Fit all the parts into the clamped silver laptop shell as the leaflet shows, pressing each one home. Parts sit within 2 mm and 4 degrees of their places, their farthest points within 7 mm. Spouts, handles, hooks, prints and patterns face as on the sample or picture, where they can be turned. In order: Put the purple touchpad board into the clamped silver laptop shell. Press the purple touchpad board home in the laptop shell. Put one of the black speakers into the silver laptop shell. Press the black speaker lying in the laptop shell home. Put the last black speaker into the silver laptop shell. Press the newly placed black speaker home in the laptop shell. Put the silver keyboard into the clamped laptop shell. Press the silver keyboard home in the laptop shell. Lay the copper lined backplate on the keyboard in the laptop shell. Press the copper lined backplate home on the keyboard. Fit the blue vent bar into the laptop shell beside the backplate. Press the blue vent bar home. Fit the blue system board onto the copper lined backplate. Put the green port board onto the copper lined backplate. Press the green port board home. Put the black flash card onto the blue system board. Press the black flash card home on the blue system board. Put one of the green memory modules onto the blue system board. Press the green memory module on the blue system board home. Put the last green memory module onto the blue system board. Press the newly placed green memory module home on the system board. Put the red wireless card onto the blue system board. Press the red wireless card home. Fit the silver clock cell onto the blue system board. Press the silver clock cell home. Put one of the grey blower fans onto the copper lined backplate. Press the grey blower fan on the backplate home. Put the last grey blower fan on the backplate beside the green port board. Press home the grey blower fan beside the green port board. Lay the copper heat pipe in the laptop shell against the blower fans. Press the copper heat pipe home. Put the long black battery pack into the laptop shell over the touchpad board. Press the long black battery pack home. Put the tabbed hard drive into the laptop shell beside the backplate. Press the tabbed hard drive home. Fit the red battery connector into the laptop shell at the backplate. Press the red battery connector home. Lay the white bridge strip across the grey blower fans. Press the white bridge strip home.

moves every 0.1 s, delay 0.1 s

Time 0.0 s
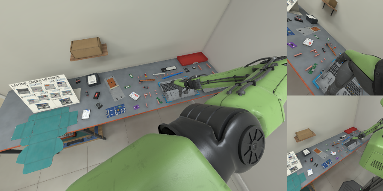C559 R562664361500600500447500585096t515488623i521606624m504606625r487607622e603558305

hold
Rm500498500
Ri498500500m500481499r500489501
Ri496500500m500456485r500458494
Ri495500500m502445462r502436467
Rm502458456r503449447
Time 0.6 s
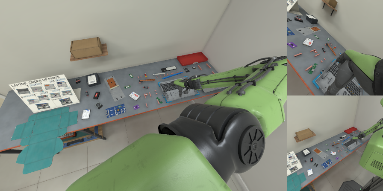C559 R562664361500600500447500585081t515488623i517606624m504562610r488563614e603558305

Ri498500500m502482468r502477457
Rr501496478
Rm500499494r500499493
Rm500500496r500500495
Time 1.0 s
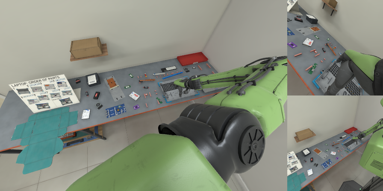C559 R562664361500600500447500585072t515488623i516605624m506544578r490539570e603558305

B502500505
B507500517
B514500534
R497500502 B520501551
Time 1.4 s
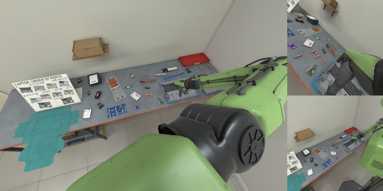C559 R561664361500600500447499585072t515488623i516605624m506544575r490540566e602559306

B525501563
B529502571
R498499500 B530502573
B529502571
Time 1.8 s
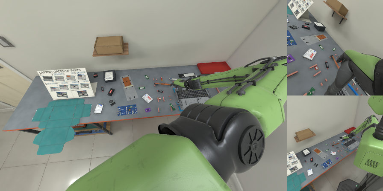C559 R561664361500600500447500585072t515488623i516605624m506544575r490540566e606558301

B526502563
B522501553
B516501538
R502500498 B509500521
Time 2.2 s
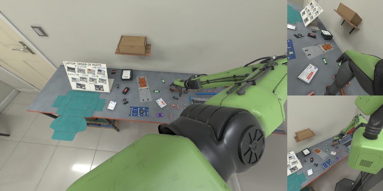C559 R562664360500600500447500585072t515488623i516605624m506544575r490540566e604558305

B499500511
B485500515
B469499529
B455498545
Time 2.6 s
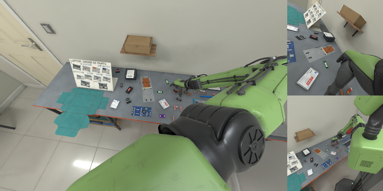C559 R562664360500600500447500585072t515488623i516605624m506544575r490540566e604558304

B445498555
R499498498 B440497559
B441497559
B448497553
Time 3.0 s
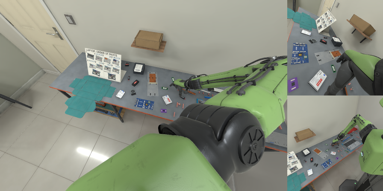C559 R562664361500600500447500585072t515488623i516605624m506544575r490540566e604558306

B459498540
R500501503 B474499524
R500502503 B490500508
hold
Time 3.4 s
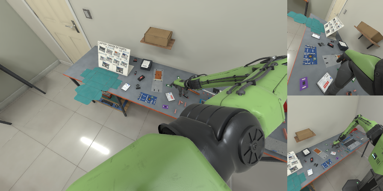C559 R561663361500600500447500585072t515488623i516605624m506544575r490540566e602558307

hold
hold
hold
hold
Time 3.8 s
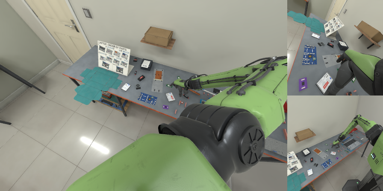C559 R562664361500600500447500585072t515488623i516605624m506544575r490540566e603558305

hold
hold
hold
R500500500
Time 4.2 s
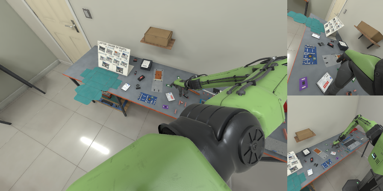C559 R562664361500600500447500585072t515488623i516605624m506544575r490540566e603558305

Rt500502500i500499500
R502504493500503500500t500510501i500491501
R504512484500507500500t500513501i500488501
R506519474500512500500t500513499i499484496
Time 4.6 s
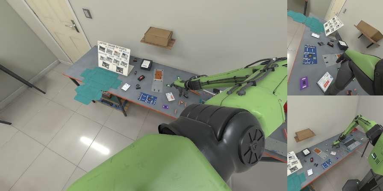C559 R563666358500600500450500587059t515496624i516597625m506544575r490540566e605561302

R507522469500516499500t500512493i500486489
R506521468500518499500t500513485i500486483
R502519472500519499500t501511485i501491487
R497516478501518499500t500505491i500497493
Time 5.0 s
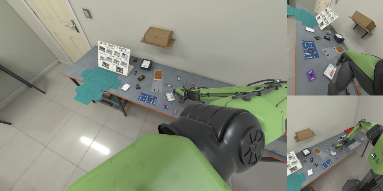C559 R565675346501600500473500596033t516513611i516578609m506544575r490540566e609573287

R493513484501518499500t500502497i500501500
R490509490501517499500t500506498i501496499m500500498r500500498
R486506496501517499500t500501499i500500499m500499500r500500499
R482503503501517500500t500503500i501496498m500500499r500500499
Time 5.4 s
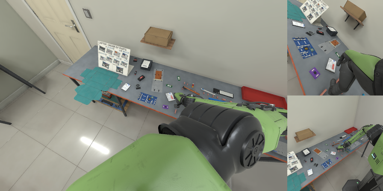C559 R562679342502600501494499600027t516518608i516576608m506544574r490540565e607585277

R477501509501516501500t500499499i500501500m500500501r500500501
R476498513501513501500
R478496514501510501500
R486496510501507501500
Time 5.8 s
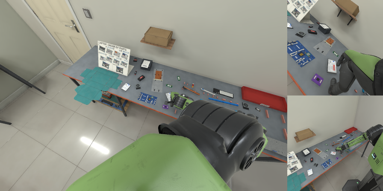C559 R553679345501600502515498599028t516517607i516576607m506544574r490540566e599601270

R494498505
hold
hold
hold
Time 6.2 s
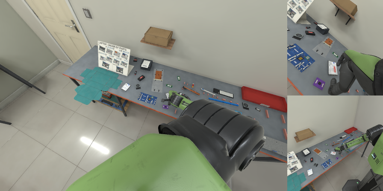C559 R551678347501600502520498598028t516517607i516576607m506544575r490540566e594606270

hold
hold
R500504500e501504500
R500511500e501511500
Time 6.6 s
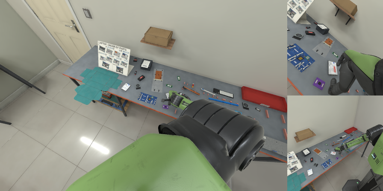C559 R551678347501600503519497598028t516517607i516576607m506544575r490540566e595606270

R500519499e501519500
R500525500e499524499
R500530500e497528498
R499530500e497528498
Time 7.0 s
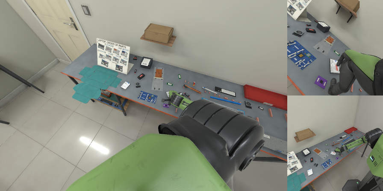C559 R551679347501600502519498598028t516517607i516576607m506544575r490540566e594606270

R499527499e498526498
R500524499e500523500
R500523499e501523500
R500524500e500524500
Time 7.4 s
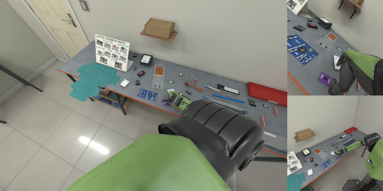C559 R551679347500600502519498598028t516517607i516576607m506544575r490540566e594606270

R499525500e499524499
R499524500e500524500
R499521499e501522500
R500516499e504518502
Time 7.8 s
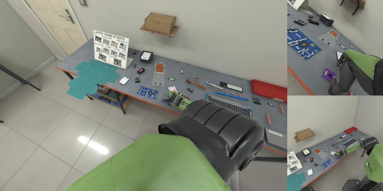C559 R551679347500600502519498598028t516517607i516576607m506544575r490540566e594607270

R500510500
hold
R500500500
R500500499500500500500
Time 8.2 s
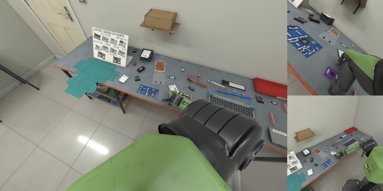C559 R551678347501600503519497598028t516517607i516576607m506544575r490540566e595606270

hold
hold
R499500501
R498500500
R498500500
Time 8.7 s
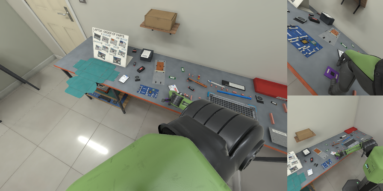C559 R550678347500600502519497598028t516517607i516576607m506544575r490540566e594606270

hold
hold
hold
R500502500
R500508500e501508500
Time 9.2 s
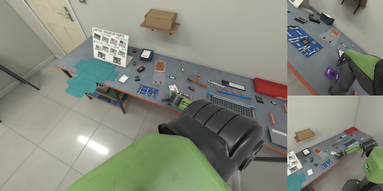C559 R550678347500600502519498598028t516517607i516576607m506544575r490540566e594607270

R500514500e501514500
R500516500e501516500
R500509500e501509500
hold
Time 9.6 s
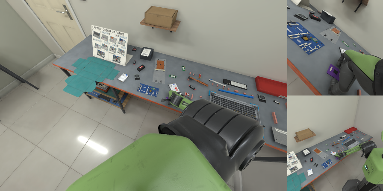C559 R550677347500600503519497598027t515518606i516576607m506544575r490540566e595606270

hold
hold
Rt501498500
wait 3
Rt501503500i500495500
Rt501504500
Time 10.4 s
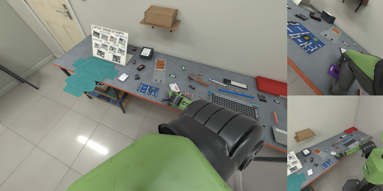C559 R550677347500600503519497598027t515518606i516576607m506544575r490540566e595606270

hold
Ri500495500
R501500502t501503500
Ri501495500
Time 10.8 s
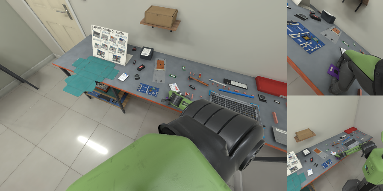C559 R550677347500600502519497598020t516522606i517569607m506544575r490540566e595606270

Rt500497500i500495500
Rt500501500i500499500m500500499r500500499
Ri500499499m500500497r500500497
Rt500503500
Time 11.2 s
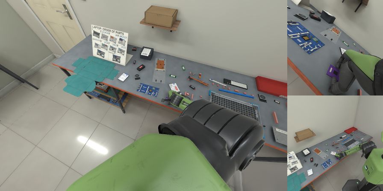C559 R550677347500600503519497598020t516521606i517567608m506544574r490540566e595606270

Rt500503499i500498499m500500497r500500497
Rm500500497r500501498
hold
R500500500
R500495500e499494499
